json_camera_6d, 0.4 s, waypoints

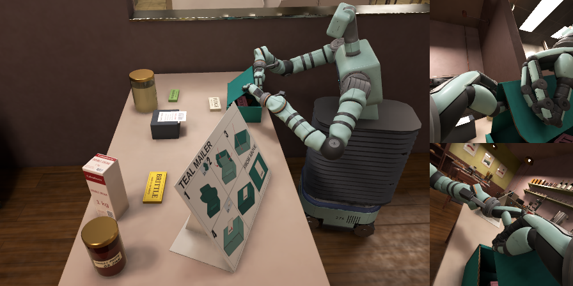R 220 -251 1522, 8 98 16, -43 18 -89, 0, tips 12 35 105, 18 42 106, 4 40 105. L 151 -250 1496, -40 -12 91, 68 62 38, 0, tips 11 -33 104, 17 -46 104, 3 -46 106. Base. Camera 851, -1 -80 -59
{"right": {"position": [0.220, -0.251, 1.522], "rotation": [0.901, -0.007, -0.434, -0.426, 0.177, -0.887], "gripper": 0.000, "thumb": [0.012, 0.035, 0.105], "index": [0.018, 0.042, 0.106], "middle": [0.004, 0.040, 0.105]}, "left": {"position": [0.151, -0.250, 1.496], "rotation": [0.612, -0.774, 0.163, 0.684, 0.622, 0.382], "gripper": 0.000, "thumb": [0.011, -0.033, 0.104], "index": [0.017, -0.046, 0.104], "middle": [0.003, -0.046, 0.106]}, "base": [0.000, 0.000, 0.000]}

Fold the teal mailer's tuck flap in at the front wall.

{"right": {"position": [0.219, -0.248, 1.525], "rotation": [0.909, 0.009, -0.418, -0.413, 0.170, -0.895], "gripper": 0.000, "thumb": [0.013, 0.039, 0.103], "index": [0.018, 0.040, 0.105], "middle": [0.003, 0.040, 0.104]}, "left": {"position": [0.154, -0.247, 1.498], "rotation": [0.619, -0.768, 0.165, 0.674, 0.627, 0.389], "gripper": 0.000, "thumb": [0.014, -0.053, 0.094], "index": [0.017, -0.036, 0.100], "middle": [0.005, -0.028, 0.095]}, "base": [0.000, 0.000, 0.000]}
